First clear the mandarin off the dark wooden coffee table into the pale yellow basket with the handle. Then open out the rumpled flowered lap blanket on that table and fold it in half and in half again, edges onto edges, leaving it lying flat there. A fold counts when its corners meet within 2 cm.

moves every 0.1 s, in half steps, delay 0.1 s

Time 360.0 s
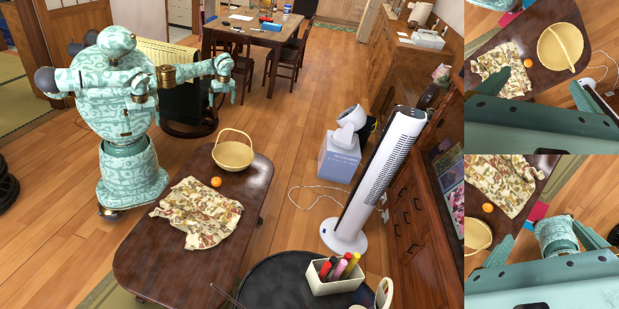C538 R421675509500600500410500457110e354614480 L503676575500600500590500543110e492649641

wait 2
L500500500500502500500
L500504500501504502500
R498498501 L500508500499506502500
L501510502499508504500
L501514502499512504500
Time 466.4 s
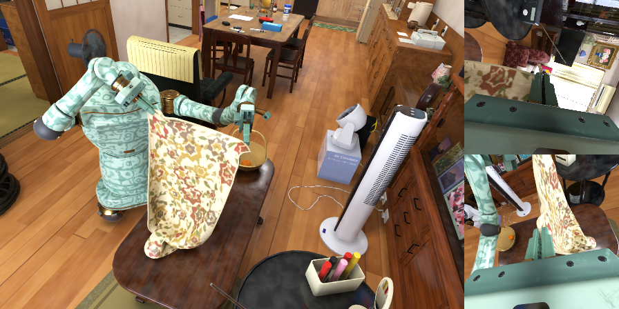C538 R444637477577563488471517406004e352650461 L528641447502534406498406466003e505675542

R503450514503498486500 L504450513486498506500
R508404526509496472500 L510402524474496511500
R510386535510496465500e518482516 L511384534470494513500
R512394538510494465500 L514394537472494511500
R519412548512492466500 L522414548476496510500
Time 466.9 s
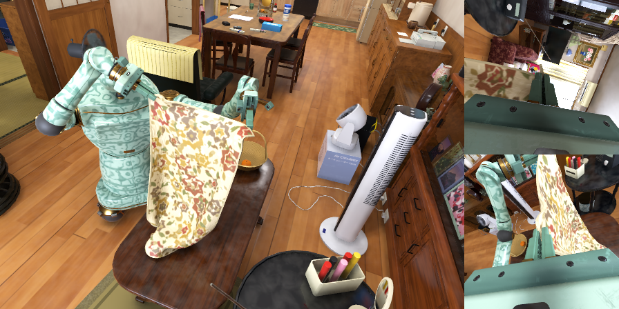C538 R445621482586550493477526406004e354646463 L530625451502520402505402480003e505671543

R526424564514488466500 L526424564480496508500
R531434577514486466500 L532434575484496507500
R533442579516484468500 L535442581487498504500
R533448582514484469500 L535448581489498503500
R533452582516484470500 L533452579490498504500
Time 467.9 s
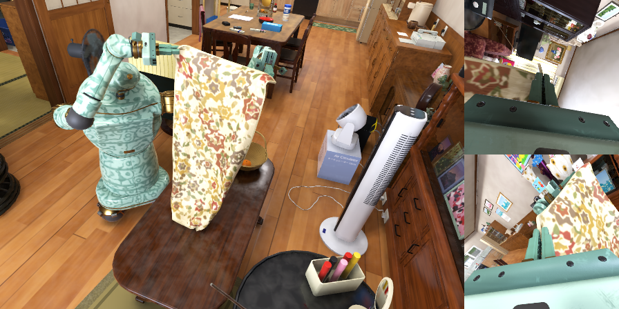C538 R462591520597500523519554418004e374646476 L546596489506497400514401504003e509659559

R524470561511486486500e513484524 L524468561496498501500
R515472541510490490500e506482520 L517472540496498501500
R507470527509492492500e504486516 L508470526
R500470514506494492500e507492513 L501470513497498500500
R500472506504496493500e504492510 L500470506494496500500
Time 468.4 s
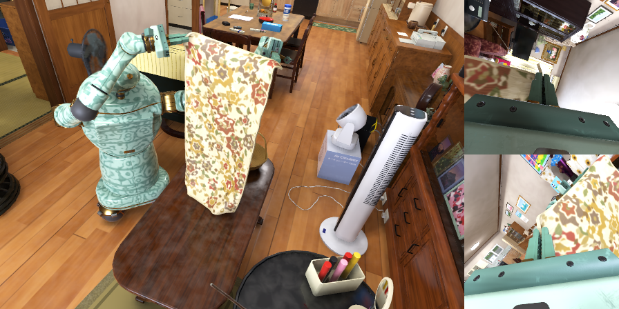C538 R468583534594487533534559426004e377641482 L552588503507494400515401507003e508651564

R499470504504496496500e503492511 L500468506493496501500
R497470506504496496500 L500468506494496500500
R499472504503496494500 L500470503494496500500
R499472504503496494500e496482510 L500470503494496500500
R500476506e493482510 L500476506
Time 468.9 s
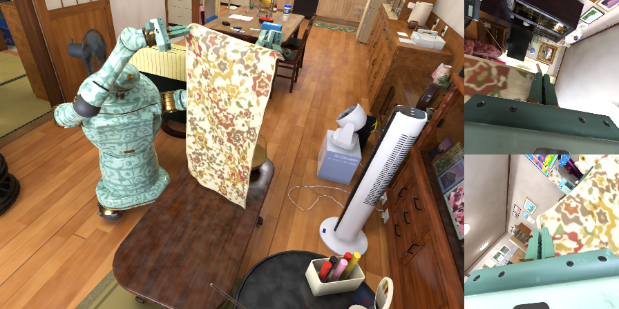C538 R468576535592482535539560430004e378639485 L552581504510489401515402512003e505645564

R497480506503498497500e493484507 L497478506496498499500
R497490503 L499488501497498500500
L500496500
R499498501
hold
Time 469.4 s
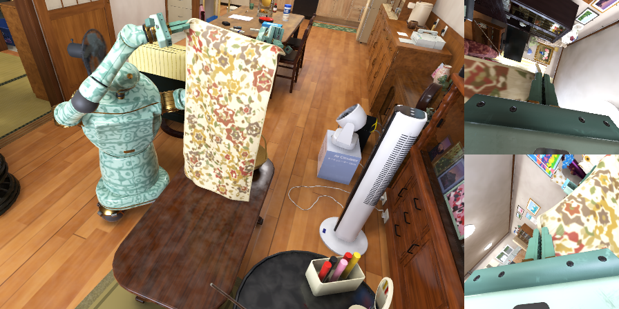C538 R468572535591479536541560431004e376635487 L553577505512487401514402514003e503642564

hold
hold
hold
hold
hold
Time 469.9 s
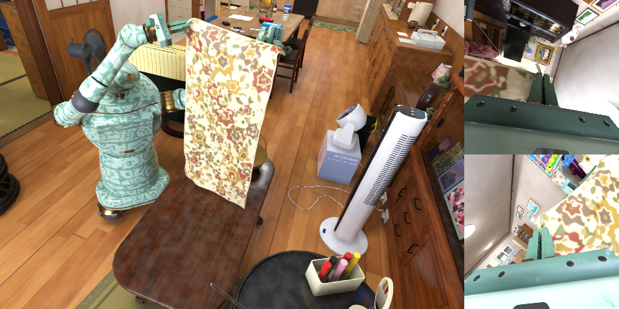C538 R468572535591479536541560431004e376635487 L553577505512487401514402514003e503642564

hold
hold
hold
hold
hold
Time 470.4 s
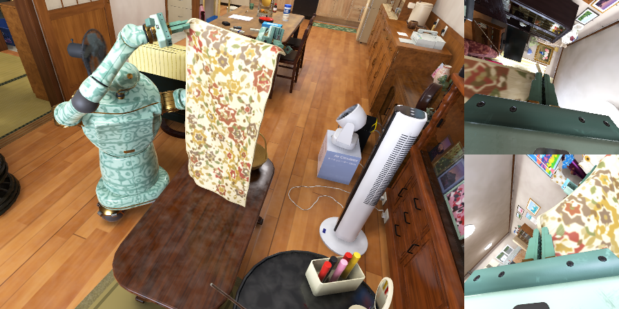C538 R468572535591479536541560431004e376635487 L553577505512487401514402514003e503642564

hold
hold
hold
hold
hold
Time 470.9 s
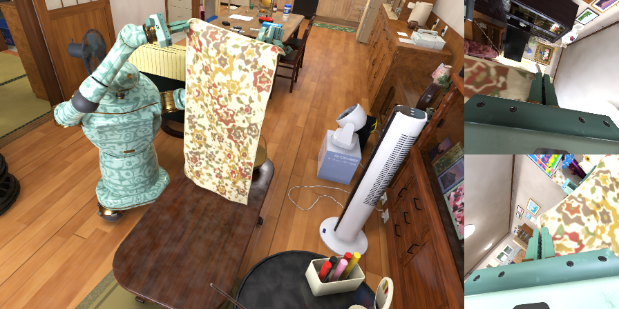C538 R468572535591479536541560431004e376635487 L553577505512487401514402514003e503642564

hold
hold
hold
hold
hold
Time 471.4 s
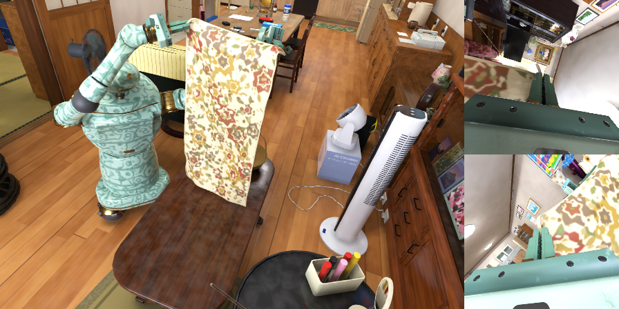C538 R468572535591479536541560431004e376635487 L553577505512487401514402514003e503642564

hold
hold
hold
hold
hold
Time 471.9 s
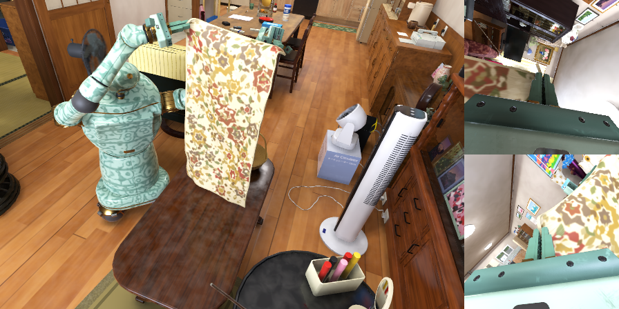C538 R468572535591479536541560431004e376635487 L553577505512487401514402514003e503642564

hold
hold
R489508480497504503500 L490508482501502499500
R478520457491508508500 L480518457
R468530433487512513500 L469528432503504497500
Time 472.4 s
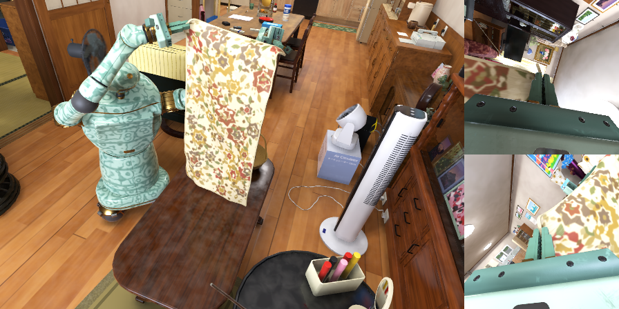C538 R468573534592481535540560430004e375636485 L552578503511488401514402514003e503643563

R462536422484514515500 L464536421504506496500
R460540416483516517500 L460540416507506496500
R460542413483518517500 L458542415507504496500
R462544419483518520500 L461544421507504496500
R465548428483516523500 L467548426507504496500
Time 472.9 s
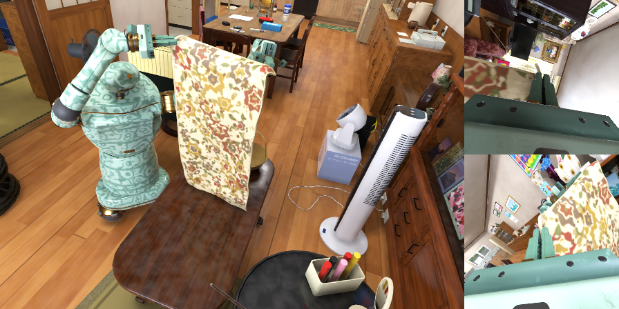C538 R459583512597497524522553418004e364638473 L543588482507493400511401508003e505653553

R469552435483516525500 L471552436506504494500
R472556440484516527500 L471556442506504494500e506536483
R473556445484516530500 L473558445507504496500
R473556448484514530500 L475556446509504494500
R471560445486514531500 L473560445510502493500
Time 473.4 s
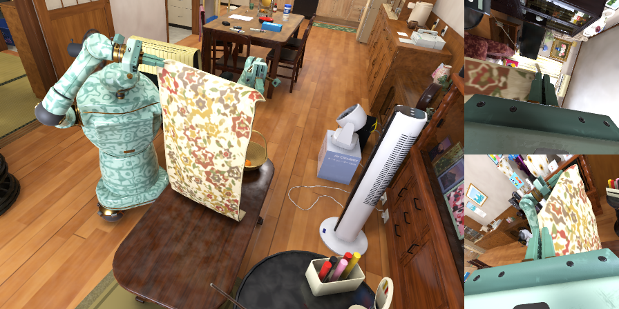C538 R451598494597522508498542409004e353639467 L535603463503500400507400501003e505663547

R472564443487514530500 L473564445510500490500
R472570443488514531500 L473570445510502487500
R472576440491512531500 L473574442513502485500
R472578440493512532500 L472578440513500482500
R472580440493512532500 L472580440511500480500
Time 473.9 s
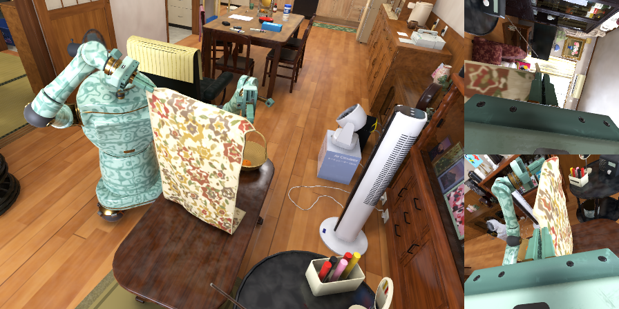C538 R444617478587548493477527407004e345640464 L528622447502510401497401490003e504672541

R471580442493510532500 L472580443511500480500
R471580442494508531500 L472580443511500480500
R472580443497506528500 L473580442509500480500
R473582445498504527500 L475582443504500482500
R473584445500502525500 L473584445503500483500
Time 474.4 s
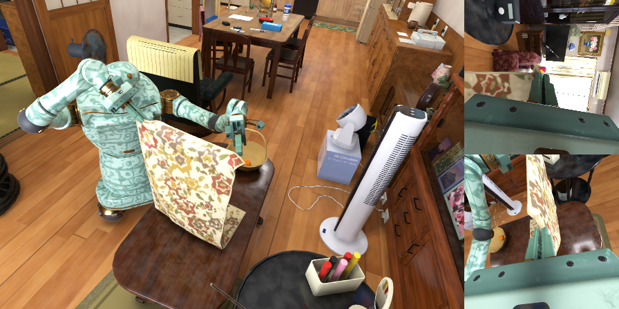C538 R437640461570570483464514408004e341644460 L521644430505520402479404480003e500681535

R473582448501500524500 L473582448502500482500
R473582448503500523500 L475580449500500480500
R475580449501500521500 L476576450500500483500
R478566457501500518500 L480564457500500486500
R483546469501500513500 L486546469500500489500
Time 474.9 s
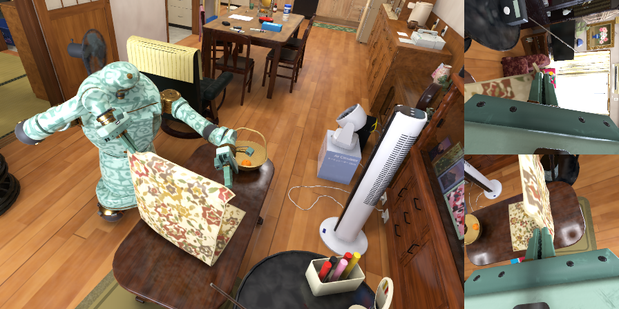C538 R430663446553583484462506408004e338654456 L515667415508521402463410478003e494692529

R492522486500500508500 L492524486
R496506499 L497506497500500497500
hold
R497496503
hold
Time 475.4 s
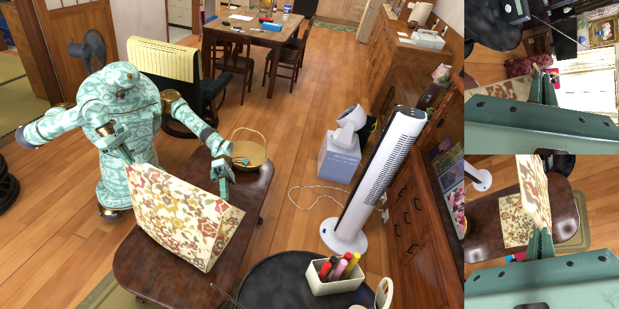C538 R428670442548586484462504408004e338656455 L513674411509521403458412478003e492694527

hold
hold
hold
hold
hold
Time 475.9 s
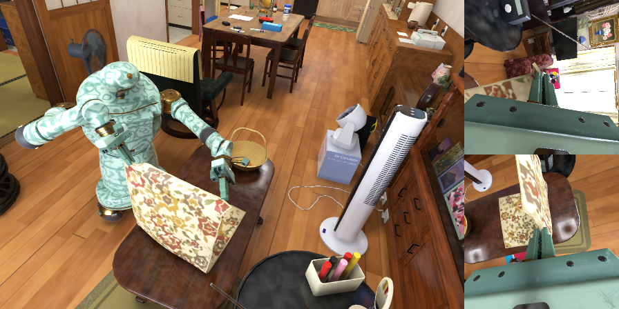C538 R428670442548586484462504408004e338656455 L513674411509521403458412478003e492694527

hold
hold
hold
hold
hold
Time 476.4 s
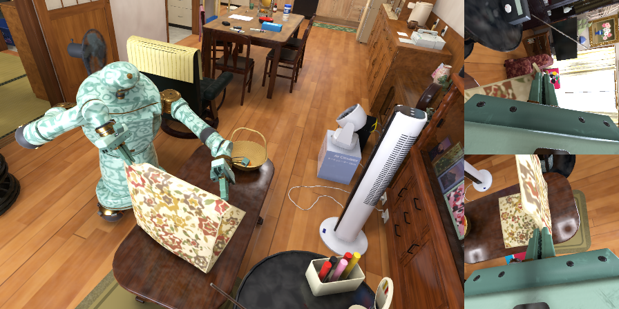C538 R428670442548586484462504408004e338656455 L513674411509521403458412478003e492694527

hold
hold
hold
hold
hold
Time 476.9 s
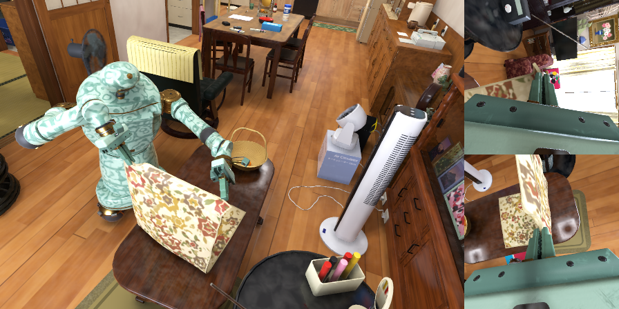C538 R428670442548586484462504408004e338656455 L513674411509521403458412478003e492694527

hold
hold
hold
hold
hold
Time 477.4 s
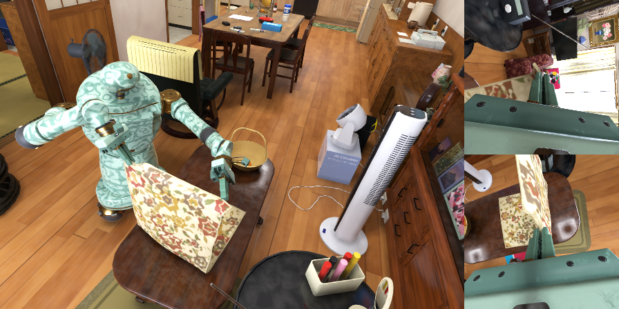C538 R428670442548586484462504408004e338656455 L513674411509521403458412478003e492694527

hold
hold
R489512489500498503500 L492506480496496496500
R479528473500498506500 L480514457493492490500
R469542457500498506500 L471522436490488487500
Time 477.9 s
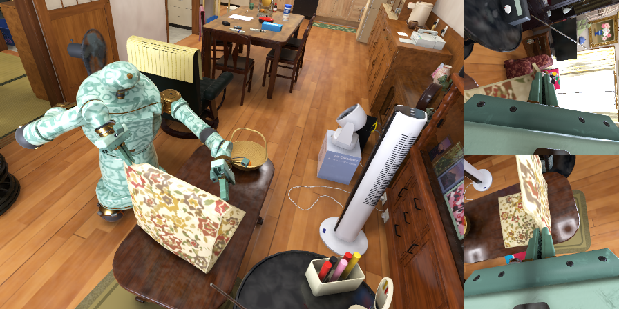C538 R428671441547587485462504407004e337657454 L512674409510520402458412478003e491694526

R464552452500498508500 L468524428489486486500
R464560455499496510500 L466534432489486486500
R468564462500496511500 L473544445492486486500
R478568477501496513500 L485556467499488490500
R487566493501494513500 L496558490504494493500
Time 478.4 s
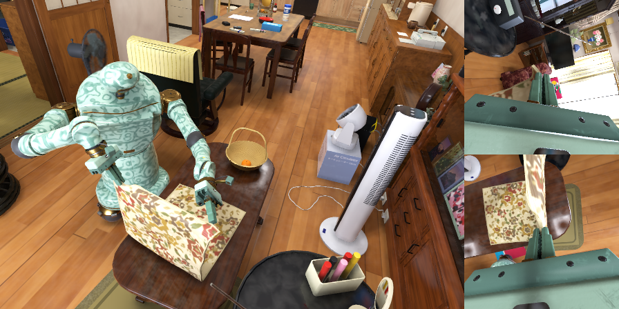C538 R420686429542590486465502406004e332666452 L504684391522510403450416480003e475693514

R499546513499494510500 L510544513511502500500
R507524530497492508500 L518522527518508504500
R512502544497492506500 L521502538525514506500
R517492551499492504500 L525492545528520506500
R522494560500490506500 L529494555530520507500
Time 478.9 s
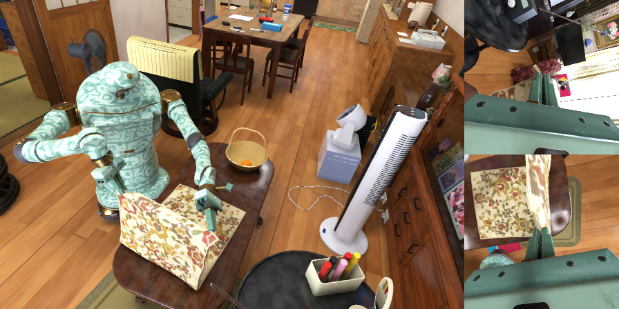C538 R421696433536592487471498404004e333671451 L505693394518522404449419472003e478694516

R528504568500490508500 L535502567531516509500
R535516581500488511500 L541514581532512507500
R539526591500486514500 L545524591532506507500
R540532595500486517500 L547532596531504506500
R539534594501486516500 L547534596531504506500
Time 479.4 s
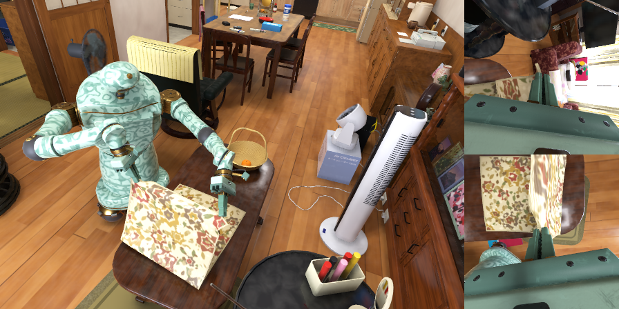C538 R429699451531595490481496402004e343668453 L514696413503549413450425456003e491692525

R533528579501488513500 L540528584528504506500
R525520562501492510500 L531522565523502503500
R511512537501496507500 L517510537
R501504516 L507502516506500500500
hold
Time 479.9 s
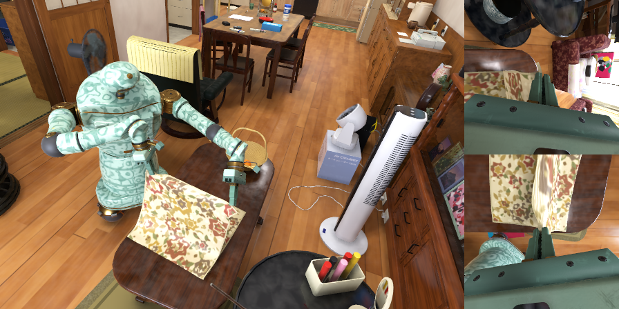C538 R438706469522597492490494401004e355666457 L522704431499566425452434443003e499694535

hold
hold
hold
hold
hold
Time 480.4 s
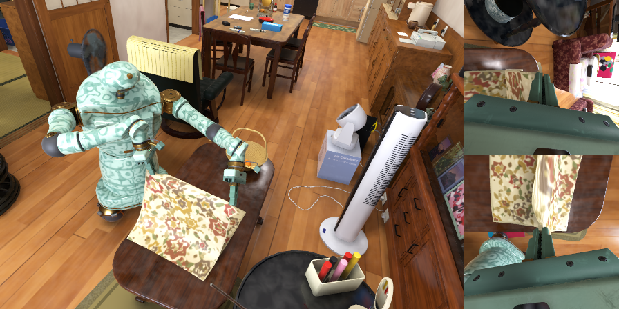C538 R438706469522597492490494401004e356666457 L522704431498567426452434442003e499693535

hold
hold
hold
hold
hold
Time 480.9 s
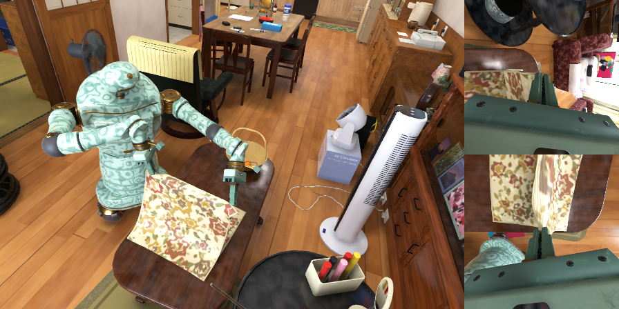C538 R438706469522597492490494401004e356666457 L522704431498567426452434442003e499693535

hold
hold
hold
hold
hold
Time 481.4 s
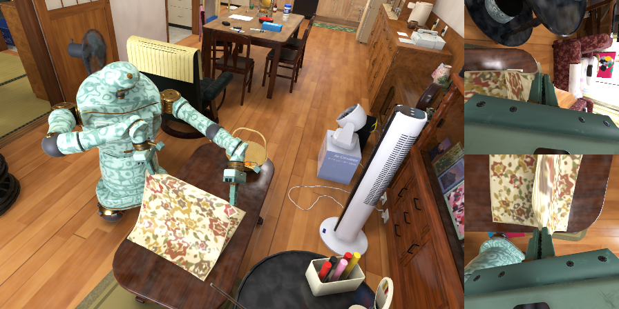C538 R438706469522597492490494401004e356666457 L522704431498567426452434442003e499693535

hold
hold
hold
hold
hold
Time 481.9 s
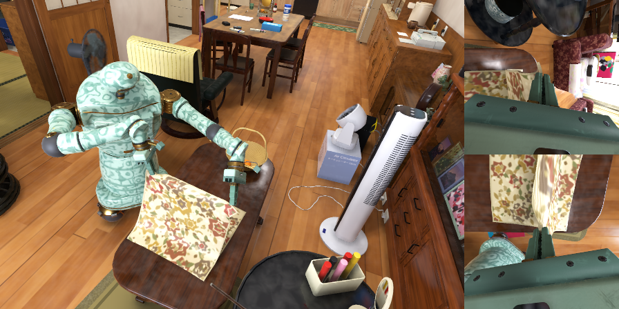C538 R438706469522597492490494401004e356666457 L522704431498567426452434442003e499693535

hold
hold
hold
hold
hold
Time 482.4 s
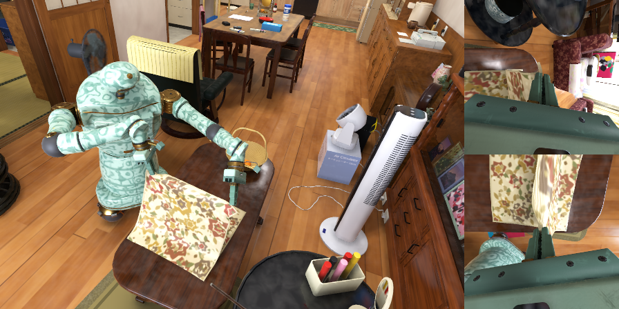C538 R438706469522597492490494401004e356666457 L522704431498567426452434442003e499693535

R506512520501496504500 L510510521503502500500
R514530540503492506500 L518528541507502501500
R522544557501488507500 L528544560511504503500
R524554567501486507500e548532517 L531554568516506504500
R528562574503486509500e552540522 L532560575518506504500
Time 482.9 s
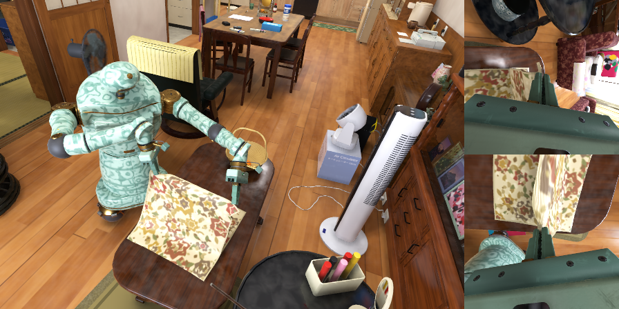C538 R441712476520598494496495400003e361669459 L525710438496570429452436440003e502696540

R528564574504484507500 L532564575518504504500
R524568572503480506500 L531568571518502504500
R519574568501478501500 L528572565517500506500
R517580562503478497500 L527576558517496506500
R515584561504476496500 L524580555518494504500
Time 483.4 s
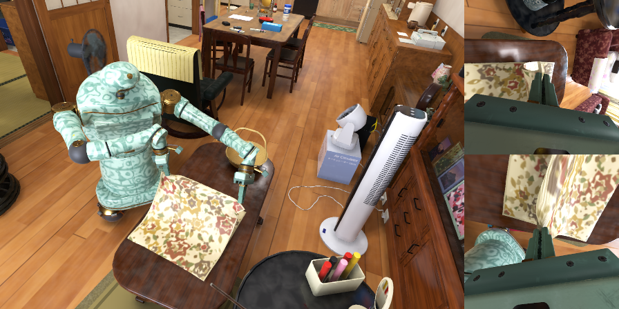C538 R448730495516599498512496401003e373681465 L533728456490580441454444431003e506702551

R514584559504476496500 L522580554517494503500
R511582559504478496500 L521578552516494504500
R508576557503482497500 L519572548511496503500
R505574551503486497500 L517568545508496500500
R504566544 L512562541
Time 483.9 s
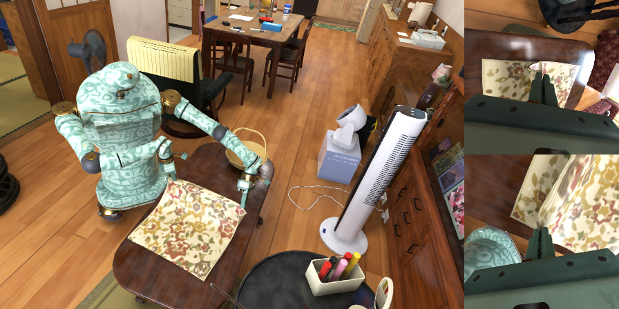C538 R452752509520598504531498405003e377699471 L538750470489587452460452422003e506709557

R500560540501498499500 L508556537
R498548533 L507542530500500500500
R498538527 L507530524
R497520517501498501500 L506514514
R496506510 L503502506
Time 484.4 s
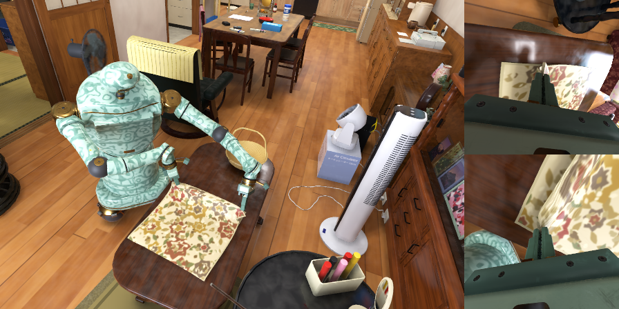C538 R454766517522597505533497406004e379709477 L539764478489588454461454421003e505714563

hold
hold
hold
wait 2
R496506513 L501502507
R497514520 L503510514e504498513
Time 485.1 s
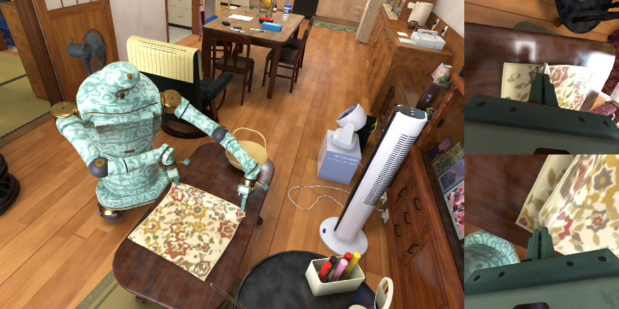C538 R454767518523597505534497406004e379709477 L539765479489588454461454421003e505714564

R498524527503502503500 L501520521499502499500e504502518
R498528533 L501524524e501508521
R498530533501502501500 L500526525500502500500
R500530531 L500524525
R498528527 L501522521
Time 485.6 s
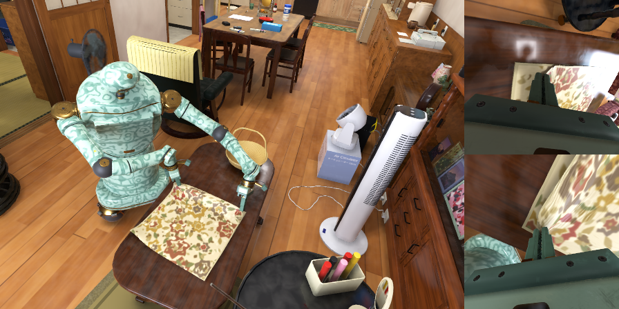C538 R454774525523597505532498405004e381713482 L539773484488588454459454421003e505716568

R497524523 L503520517
R497522517 L501516513
R497518511 L501508507
R496510507 L501502504
hold
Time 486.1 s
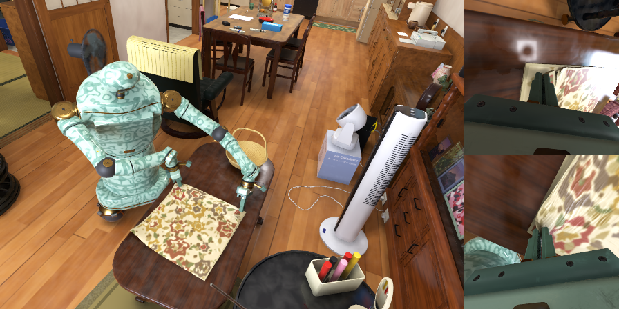C538 R455779528523597505533498405005e382716485 L539778487488588454459454421003e504718571

hold
L500496503
R496504504503502503540 L500498503501502499540
R496504504503502503540 L501498501501502499540
R496500501501500501532 L500496500500500500527
hold
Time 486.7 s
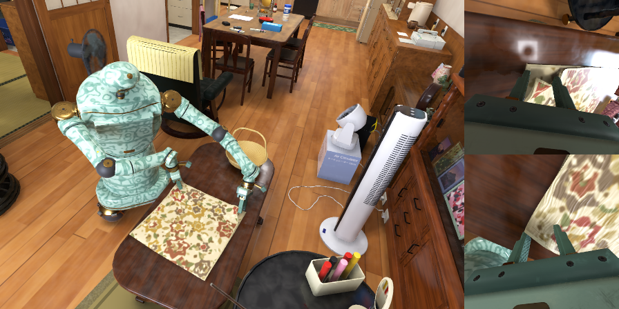C538 R454780529522597506532499405048e382717486 L540778488489588455459454421044e504718571

R500498500
hold
hold
hold
R497480497 L499478507
R496458490 L498454516
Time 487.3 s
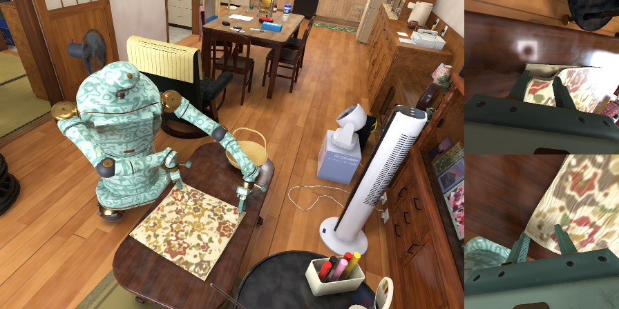C538 R454780529522597506532499405048e381717486 L540778488489588454459454421044e504718571

R493438484 L494434520
R492430480 L489426520
R492434480 L483434517
R493448482 L482448513
R496472490 L486472506
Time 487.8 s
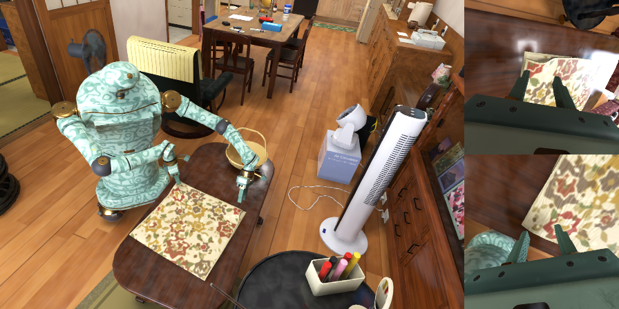C538 R453764524522597506532499405048e381708479 L537762492489588454459454421044e508711580

hold
R500498500
L500498500
hold
hold
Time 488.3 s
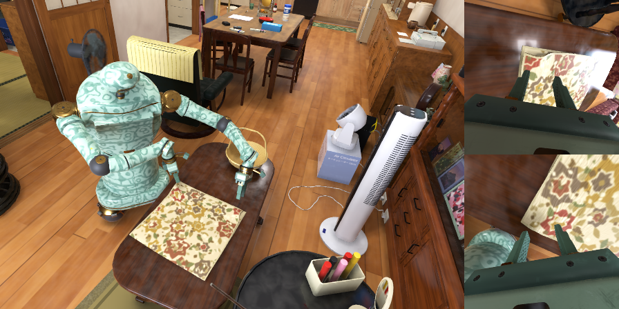C538 R452761523522597506532499405048e380706477 L536759493489588455459454421044e509710582

R492500489497496500508 L500500500501492501518
R485498473497492500500 L499502499506484503500
R478498457496488501500 L499506499508476503500
R475498449496484501500 L499508496510470504500
R473498445494484503500 L499508496511468506500
